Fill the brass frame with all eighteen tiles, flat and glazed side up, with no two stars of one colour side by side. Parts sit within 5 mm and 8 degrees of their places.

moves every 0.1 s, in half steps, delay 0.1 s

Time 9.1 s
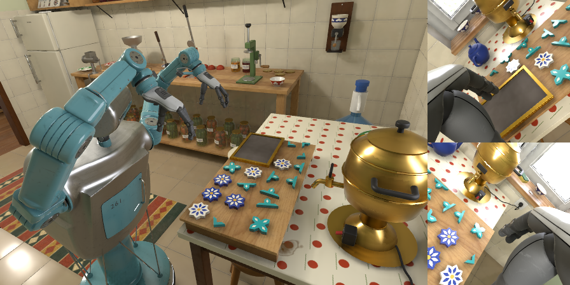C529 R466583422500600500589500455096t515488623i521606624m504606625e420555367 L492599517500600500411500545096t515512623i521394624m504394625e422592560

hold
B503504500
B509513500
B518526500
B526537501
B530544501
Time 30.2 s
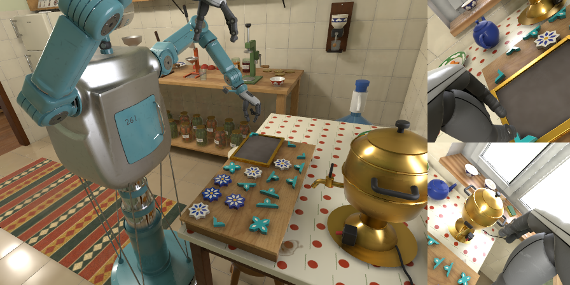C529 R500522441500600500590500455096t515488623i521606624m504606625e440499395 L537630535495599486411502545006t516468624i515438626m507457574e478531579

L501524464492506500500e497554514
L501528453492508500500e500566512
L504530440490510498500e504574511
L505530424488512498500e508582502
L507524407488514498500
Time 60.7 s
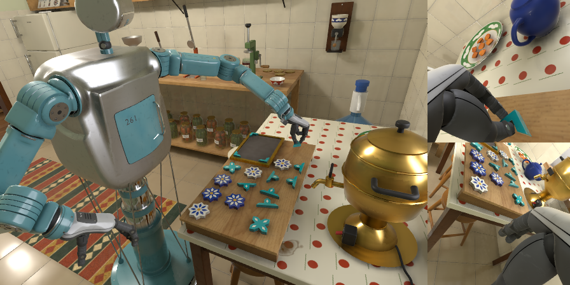C529 R429624352500600500588500548096t515488623i521606624m504606625e351602367 L580639498499600505405501469000t515464625i516443626m506456567e511566541

L458492575507434506500
L458502577507434506500e496496511
L458508577507436506500
L462516568505442507500
L468522555505450507500
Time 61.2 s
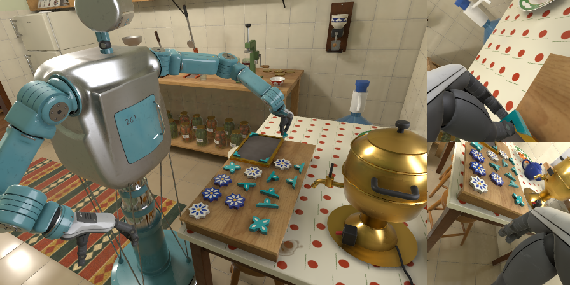C529 R429624352500600500588500548096t515488623i521606624m504606625e351602367 L569639518492599507437500422000t515464625i516443626m506456567e509566544

L480520539503464505500
L487518524502476502500
L494510511502488502500
hold
hold
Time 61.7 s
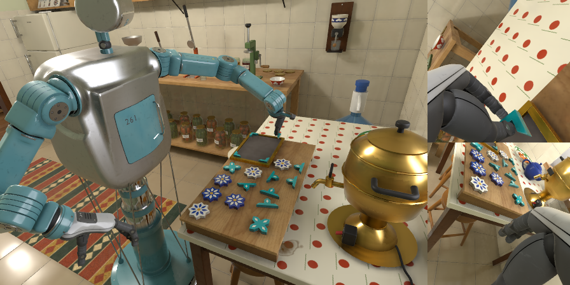C529 R429624352500600500588500548096t515488623i521606624m504606625e351602367 L566643524488599507453500411000t515464625i516443626m506456567e509568544

hold
L500504500501496496500
L498508500502494492500
L498514500
L500520500
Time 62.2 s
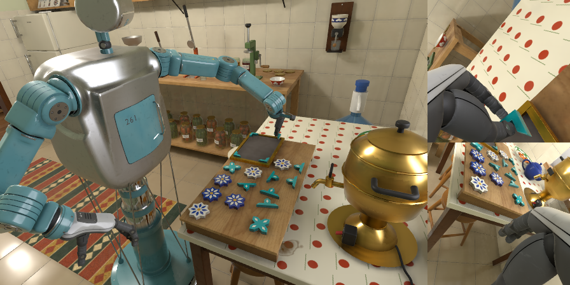C529 R429624352500600500588500548096t515488623i521606624m504606625e351602367 L566644524491599507456502410000t515464625i516443626m506456567e509569543

L500520500
L502516500
L504510501
L506504501
L506500501
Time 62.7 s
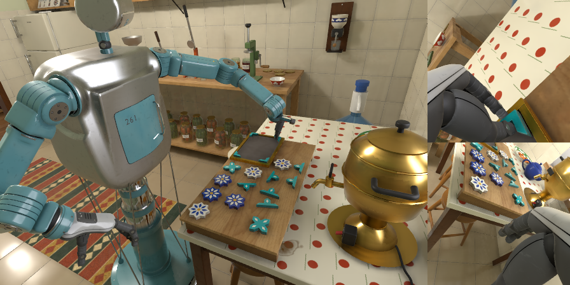C529 R429624352500600500588500548096t515488623i521606624m504606625e351602367 L566648524491599507456502410000t515464625i516443626m506456567e509571542

L504500501
hold
hold
Lt501495499i501504499m500500499
Lt500498500i500501500
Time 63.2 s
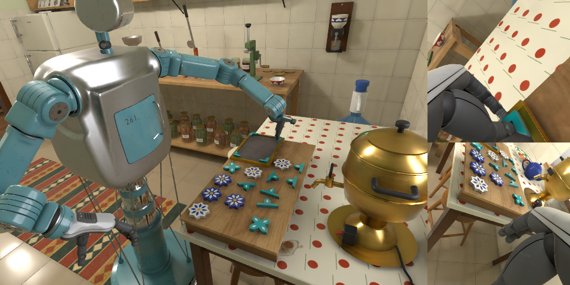C529 R429624352500600500588500548096t515488623i521606624m504606625e351602367 L567648524491599507456502410000t515464625i516443626m506456567e509571541

Lt500501500i500499500m500500501
Lt500501500i500499500m500500501
Lt500502500i500498500
Lt500503500i499498500
Li499497500
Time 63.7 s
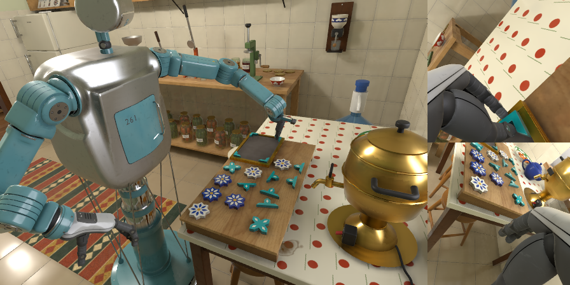C529 R429624352500600500588500548096t515488623i521606624m504606625e351602367 L567648524491599507456502410003t515466625i516440626m506456568e509571541

Lt500502500m500500502
hold
Lm500500502
Lm500500502
Lm500500502
L500498500m500500502
L500484500m500500502
L498468498t500501500m500500502
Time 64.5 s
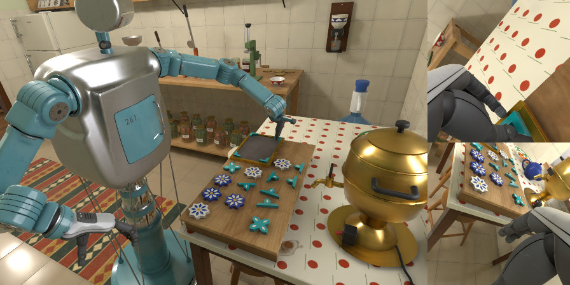C529 R429624352500600500588500548096t515488623i521606624m504606625e351602367 L567647524491599507456502410006t515468625i515438626m506456572e509571542

L488468479500508500500t501507499i500494499m500500502
L477478454500520500500t501508499i500492499e503482507
L461484429498530498500t500507500
L451484410496538497500
L443488397496542497500
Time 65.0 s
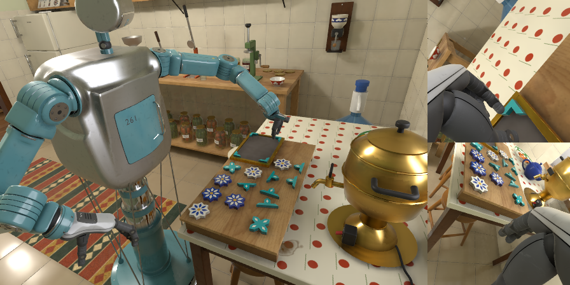C529 R429624352500600500588500548096t515488623i521606624m504606625e351602367 L560640510494600508439502421018t515476624i515430625m506456574e509567544

L441492390496546499500
L439496388496546499500e511502467
L439498388496546499500e512502460
L439498388496546499500e513504454
L439502388496546499500
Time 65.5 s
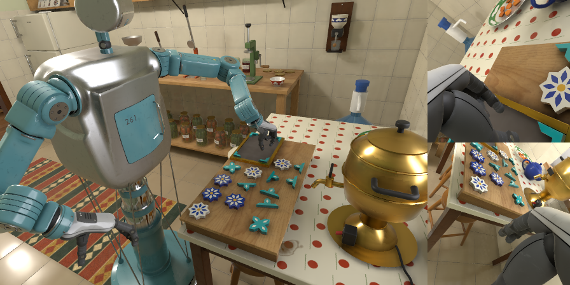C529 R429624352500600500588500548096t515488623i521606624m504606625e351602367 L544639481499600506412502453019t515477625i515430625m506456574e512569535

L439504388494546499500
L439506390494546501500
L441510390496546501500e505510436
L442514392496546501500e502508431
L449516402496540501500e498512438
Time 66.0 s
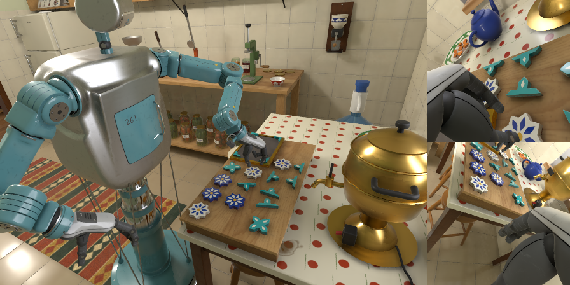C529 R429624352500600500588500548096t515488623i521606624m504606625e351602367 L528641452501600503400501493019t515477625i515430625m506456574e513572518

L455520419496534501500e495516446
L467520442496526501500
L479516463496518501500
L491510482
hold
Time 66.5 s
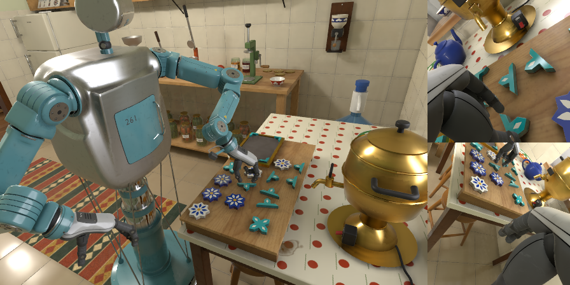C529 R429624352500600500588500548096t515488623i521606624m504606625e351602367 L520645438500600500401500513019t515477625i515430625m506456574e512575510

L500500498500500500500
hold
hold
L500510502
L500522502
L500528500
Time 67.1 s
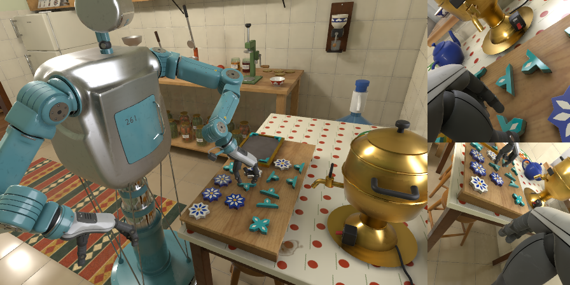C529 R429624352500600500588500548096t515488623i521606624m504606625e351602367 L520647438500600500401500513019t515477625i515430625m506456574e512577509

L500524500
L500516500
L500510500t500495500i500501501
L500506500t500493500i500503501
Lt500493500i500504500
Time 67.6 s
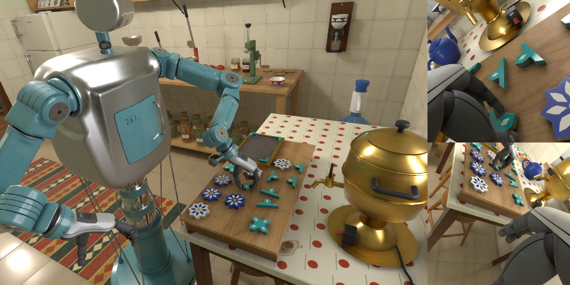C529 R429624352500600500588500548096t515488623i521606624m504606625e351602367 L520651438500600500401500513016t515474625i515430626m506456574e511579509

Lt500494500i500507500
Lt500495500i500507500
Lt500495500i500506500
Lt500496499i500504499
Lt501494498i501506498m500500497
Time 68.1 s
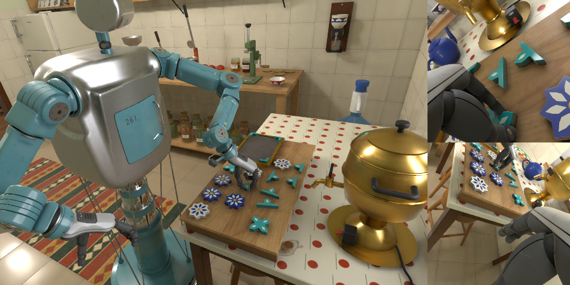C529 R429624352500600500588500548096t515488623i521606624m504606625e351602367 L520652438500600500401500513007t515468625i515436626m506456573e511579509

L500500500
L500490500m500500497
L500478502m500500497
L505472513500502500500e511476517
L512470529500504500500t500495498m500500497
L520466553500508500500
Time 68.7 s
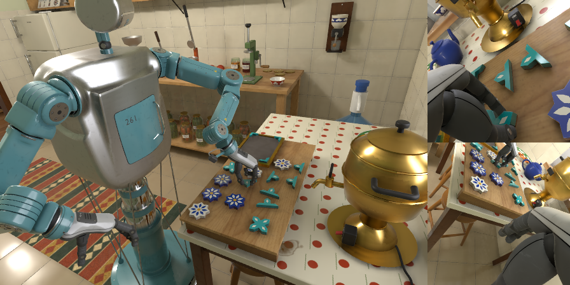C529 R429624352500600500588500548096t515488623i521606624m504606625e351602367 L521646441500600500401500515007t515468625i515436626m507456569e512575512

L527464577500510500500
L535468601500512500500e500458612
L540474614500512500500e487454626
L541480621500512500500e471460631
L543486621502514500500e458464626
